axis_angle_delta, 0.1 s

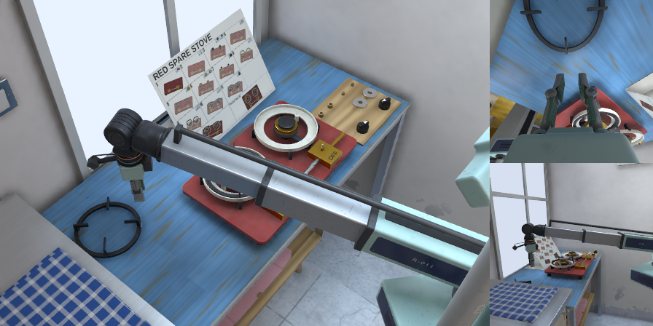R 461 776 144, 0 0 -100, 100 -4 0, 25. Base. Camera -433 630 1241, 65 -9 -75, -14 -99 0

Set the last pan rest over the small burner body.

position: -0.9 3.9 -2.7; rotation: 0.99 0.12 -0.10 0.2
base: 0.0 0.0 0.0
